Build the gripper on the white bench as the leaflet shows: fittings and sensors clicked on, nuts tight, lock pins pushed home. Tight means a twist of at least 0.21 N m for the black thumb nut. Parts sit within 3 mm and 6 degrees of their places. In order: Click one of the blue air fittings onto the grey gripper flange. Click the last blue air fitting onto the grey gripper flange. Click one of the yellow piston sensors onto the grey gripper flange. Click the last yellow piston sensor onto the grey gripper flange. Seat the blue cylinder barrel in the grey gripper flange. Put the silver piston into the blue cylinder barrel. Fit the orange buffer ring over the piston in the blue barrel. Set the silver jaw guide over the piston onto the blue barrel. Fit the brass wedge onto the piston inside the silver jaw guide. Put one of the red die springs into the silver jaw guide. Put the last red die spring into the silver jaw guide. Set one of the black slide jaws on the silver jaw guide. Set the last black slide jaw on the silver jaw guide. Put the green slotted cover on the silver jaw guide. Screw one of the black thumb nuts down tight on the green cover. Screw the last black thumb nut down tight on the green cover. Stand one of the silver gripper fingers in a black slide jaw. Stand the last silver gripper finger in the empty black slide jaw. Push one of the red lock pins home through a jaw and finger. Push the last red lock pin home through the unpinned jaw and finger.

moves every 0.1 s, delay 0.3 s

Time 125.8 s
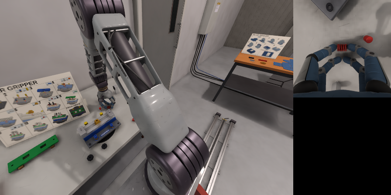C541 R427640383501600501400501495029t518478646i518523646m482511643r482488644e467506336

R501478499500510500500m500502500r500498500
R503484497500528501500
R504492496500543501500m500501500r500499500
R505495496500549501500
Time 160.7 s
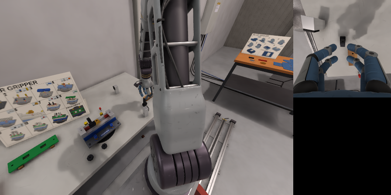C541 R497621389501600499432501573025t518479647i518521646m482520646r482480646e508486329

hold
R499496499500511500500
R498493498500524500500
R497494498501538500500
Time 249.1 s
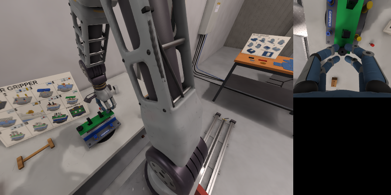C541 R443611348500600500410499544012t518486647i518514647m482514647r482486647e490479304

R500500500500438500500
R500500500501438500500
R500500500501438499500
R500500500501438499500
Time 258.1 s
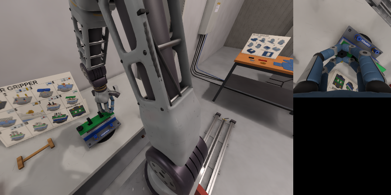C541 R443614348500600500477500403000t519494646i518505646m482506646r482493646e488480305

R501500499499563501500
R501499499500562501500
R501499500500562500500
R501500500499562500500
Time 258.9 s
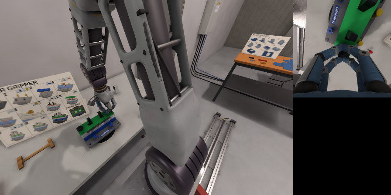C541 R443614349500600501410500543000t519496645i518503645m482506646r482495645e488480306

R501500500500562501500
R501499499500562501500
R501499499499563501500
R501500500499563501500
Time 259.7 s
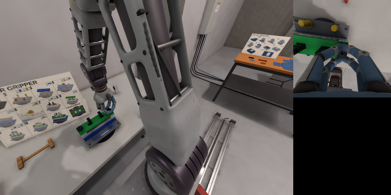C541 R443614349499600500563500578000t519495646i518503645m482506646r482495645e488480306

R501500499499563500500
R501500499499558500500
R501500500500537500500
R500500500500515500500
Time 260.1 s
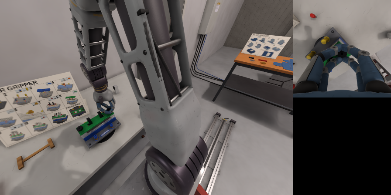C541 R443614349499600501600501499000t519495646i518503645m482506646r482495646e488480305

R500499500i500488494
Rt499508496i500490496m500489495r500511495
Rt499507497i500493497m500492496r500508497
Rt499503498i500497498m500496498r500504498
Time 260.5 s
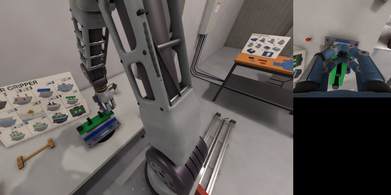C541 R443614348500600500585500447000t519495646i518502644m482503645r482497645e488480306

Rt499496500i500506500m500504500r500496500
Rt499492501i500511502m500510501r500491501
Rt499491501i500512502m500510501r500490501
Rt499492501i500511502m500510501r500490502
Rt500497500i500506501m500504501r500492501
Ri500501500m500501500r500497500
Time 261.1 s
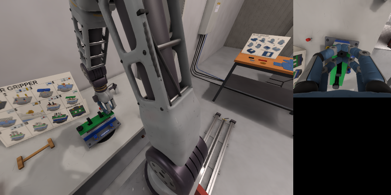C541 R443614348500600500584500447000t519492646i518506645m482507645r482494645e488480306

Rt500501500r500501500
R500495500m500499500
R500491500500496500500
R500493500501475500500
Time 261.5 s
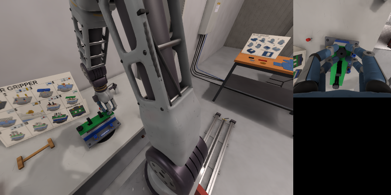C541 R443614348500600500584500446014t518485647i518515647m482515647r482484647e488480306

R500498500501452500500
R500500499500440499500
R500500500500438499500
R500500500500438499500
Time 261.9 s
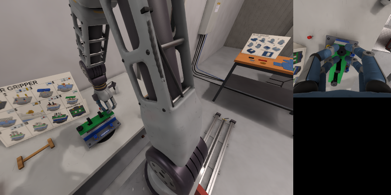C541 R443611349500600501591501459013t518486647i518515647m482514647r482486647e490479304

R500500500500438500500
R500500500500438500500
R500500500500438500500
R500500500501438499500
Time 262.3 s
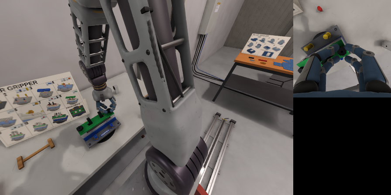C541 R443611348500600501590500543013t518486647i518515647m482514647r482486647e489479304

R500500500501438499500
R500500500500437500500
R500500500500437500500
R500500500500438499500
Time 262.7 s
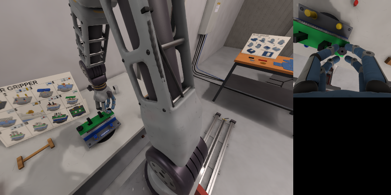C541 R443611348500600501522499597013t518486647i518515647m482514647r482486647e490479304

R500500500500438499500
R500500500500438499500
R500500500500438500500
R500500500500438500500
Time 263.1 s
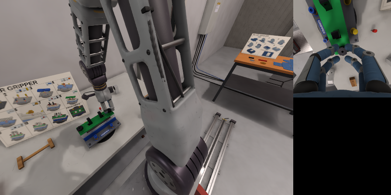C541 R443611348500600501437499578013t518486647i518515647m482514647r482486647e490479304

R500500500501438500500
R500500500501437499500
R500500500500437499500
R500500500500438499500
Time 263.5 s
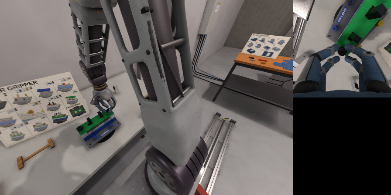C541 R443611348500600500400500500013t518486647i518515647m482514647r482486647e490479304

R500500500500438500500
R500500500501438500500
R500500500501438499500
R500500500501438499500
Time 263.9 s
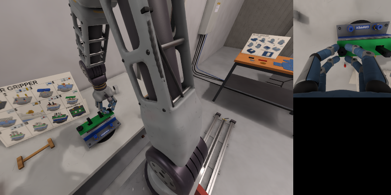C541 R443611348500600500438500422013t518486647i518515647m482514647r482486647e490479304

R500501500500442499500t500502500i500498500m500498500r500502500
R501505500500462500500t500505500i500495500m500495500r500505500
R500509500500485500500t500505500m500495500
R500508500t500505500i500495500m500495500r500505500
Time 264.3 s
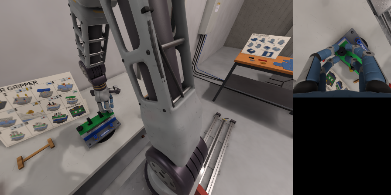C541 R443611348500600501522501403013t518486647i518515647m482514647r482486647e490479304

R500503500500504500500t500505500i500495500m500494500r500501500
R500500500500525500500t500505500i500495500m500500499r500499500
R500500500500548500500t500502499i500499499m500497499r500503499
R500501500500560501500t500515492i500480489m500478488r500523489
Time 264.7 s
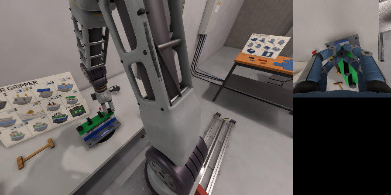C541 R443614348500600501553501415003t518491647i518510647m482510647r482490647e488480305

R501500500500562501500t500527483i500464475m500462475r500539475
R501500500499562501500t500534475i500456463m500455463r500545463
R501499500499562500500t499531477i500460466m500459465r500539466
R501499499499563500500
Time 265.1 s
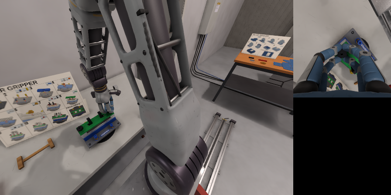C541 R443614348500600501500501400000t518494647i518506646m482507646r482492646e488480305

R502499499500563500500r500539467
R502499499500563501500m500458464
R502499499499562501500t499531477
R501499499499562501500
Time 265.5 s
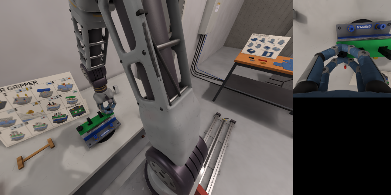C541 R443614349500600501422500438000t519497645i518502644m482504645r482499644e488480306

R501499499499562500500i500461467
R501499499499563500500
R501499499499563500500
R501499499500562501500
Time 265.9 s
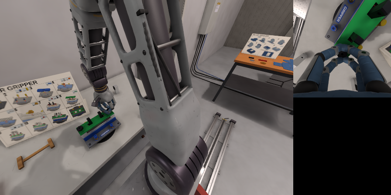C541 R443614349499600501403499522000t519496645i518502644m482504645r482499644e488480306

R501499499500562501500
R501499499500562501500
R501499500499563500500
R501499499499563500500
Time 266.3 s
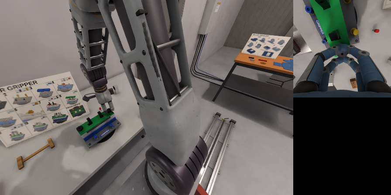C541 R443614349500600501457499590000t520496646i518502644m482505646r482499644e488480306

R501499499499562501500m500456462
R501499499500562501500
R501499499500563501500
R501499499500563500500
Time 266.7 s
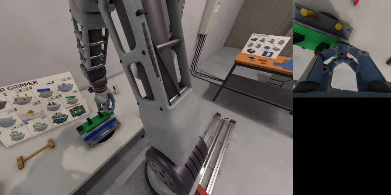C541 R443614349500600500544500590000t520496646i518502643m482505646r482499644e488480306

R501499499500562500500t498533476
R501499499500562501500
R501499499500558501500
R501499500499538500500
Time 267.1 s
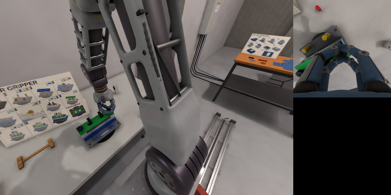C541 R443614349500600501598500522000t520495646i518501643m482506646r482499643e488480306

R501499500499516500500i500462468
Rt499535475
hold
Rt499534475i500463469m500456462r500537468
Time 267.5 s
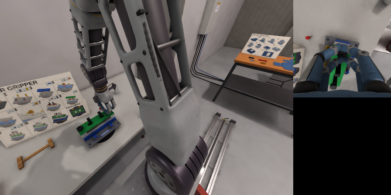C541 R443614348500600501586501449000t520493647i518501643m482506646r482499643e488480306

Rt498526483i500472480m500465474r500528479
Rt499508494i500494496m500487492r500506496
Rt499495499i500511503m500506499r500489502
Rt499493500i500514504m500508500r500486503
Ri500516505r500486504
Rt499496501i500518506m500507502r500484505
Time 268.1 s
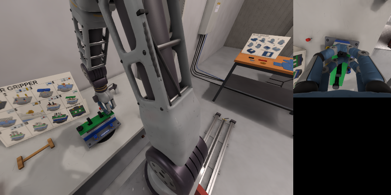C541 R443614348500600500584501446000t519493646i518500642m482506646r482499643e488480306

R500501500i500520506m500503501r500483505
R500501501i500517505r500482505
R500496501i500503501r500487503
R500490500500496500500i500496499r500500501
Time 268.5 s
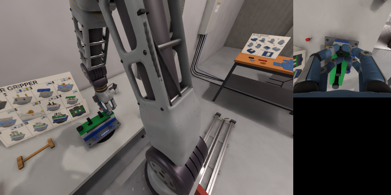C541 R443614348500600500584500446009t518486646i518511646m482514646r482494644e488480306

R499492500501478500500i500493498r500506499
R500497500501459499500i500495499
R500500500500449499500r500505499
R500500500500446499500
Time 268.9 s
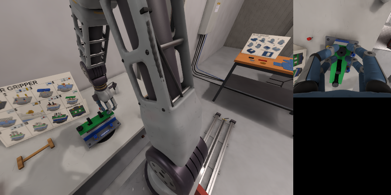C541 R443612349499600500587501451016t518486647i518518647m482514647r482479648e489479305

R500500500500446500500
R500500499500446500500
R500500500500446500500
R500500500500446499500
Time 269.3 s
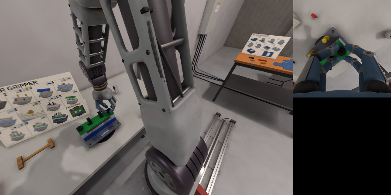C541 R443612349500600501598500522012t518486647i518514647m482514647r482485647e489479304

R500500500500447499500
R500500500500447500500
R500500500500446500500
R500501500501450500500t500502500i500498500m500498500r500503500
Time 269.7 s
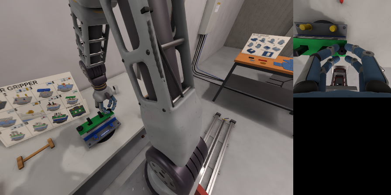C541 R443611348500600500554500584012t518486647i518514647m482514647r482486647e490479304

R500506500501468500500t500505500i500495500m500495500r500506500
R501509500500487500500i500495500
R500508500t500505500i500494500m500495500r500506500
R500503500500504500500t500501500i500500499m500495500r500506500
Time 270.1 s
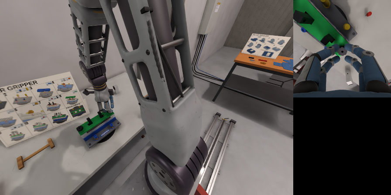C541 R443612348500600501485499599011t518487647i518513647m482514647r482487647e489479304

R500501500500522500500i500500499m500495500
R501500500500541500500t500507497i500489495m500491496r500510495
R500500500499552500500t500521489i500471485m500474484r500525484
R500500500500554501500t500529482i500462475m500464473r500536472
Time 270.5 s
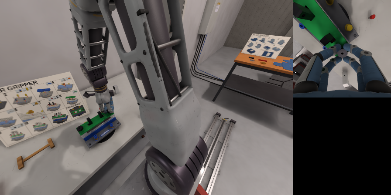C541 R443614348500600501485499599005t518490647i518511647m482509647r482493648e488480306

R501500500500554501500t500527482i500461471m500463471r500537470
R501499499500554501500t499528480i500462469m500459467r500538468
R501499499499554500500t499531478i500462468m500457465r500538467
R501499499499555500500
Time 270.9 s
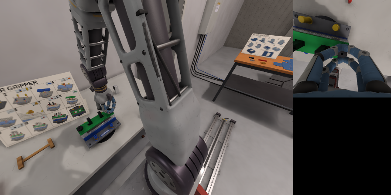C541 R443614349499600501555499584000t519495645i518502644m482506645r482499644e488480306

R501499499500555500500
R501500499500556501500m500455463
R501501499500556501500t499534476r500535469
R501502499499552500500i500466471
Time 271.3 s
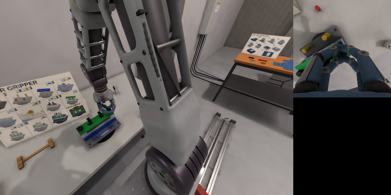C541 R443614349500600500597500522000t519493646i518500643m482508646r482501643e488480306

R501503500499534500500m500451461r500533470
Ri500466470
R500503500500503500500t499533477
hold
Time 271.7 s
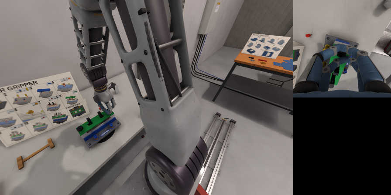C541 R443614348500600501587501451000t519493645i518498642m482511647r482504642e489479305

hold
Rt499533477i500466471m500452462r500533471
Rt499525484i500475481m500461473r500524481
Rt499509495i500497497m500483491r500502497
Rt499496500i500513504m500501499r500485504
Rt500495500i500515505m500503499r500483505
Rt500496500m500503500
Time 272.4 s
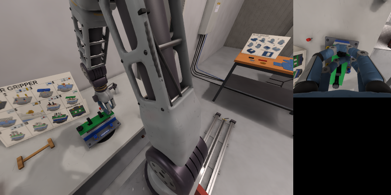C541 R443614348500600501584501446000t519491646i518498642m482511647r482504642e488479305

Ri500515506r500483506
Ri500517506r500482506
R500501500i500518507r500480507
R499490501i500507502r500480507
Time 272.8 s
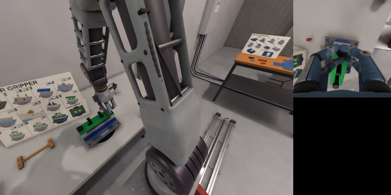C541 R443614348500600501584501447000t519486646i518502642m482513646r482498642e488479305

R501477502500498500500t500498500i500501500m500502500r500480506
R508469502500490500500t500495500i500501499m500506500r500495500
R516470504500479500500t500491500i500505499m500509500r500499498
R526484507500465499500t500490500i500508499m500511500r500498498
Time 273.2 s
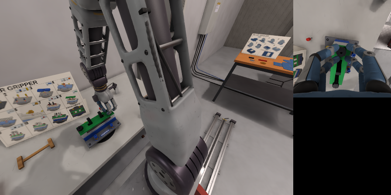C541 R443612348500600501584501447017t519486646i518519648m482514647r482482648e489479304

R534500509500453499500t500491500i500508499m500509500
R539508510500448499500r500496499
R540508510500446499500i500503500
R538508511500447499500
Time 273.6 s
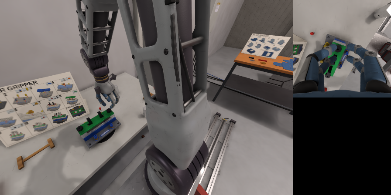C541 R449601350499600501596501473028t519478647i518522647m482521647r482476647e498475299

R538509511500448499500
R538508510500448500500
R537508510500448499500
R537507510500448499500
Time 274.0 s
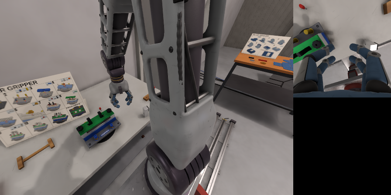C541 R465605354500600500589500547038t519472647i518527646m482527647r482473646e503475299

R537508510500449499500
R538508510500449500500
R537510510500449500500
R535512509500452499500
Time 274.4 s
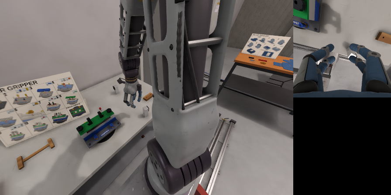C541 R481608359500600499533501594039t519472647i518527647m482527647r482472646e507475302

R524519507500466499500
R513522504500481499500
R505516502500492499500
hold
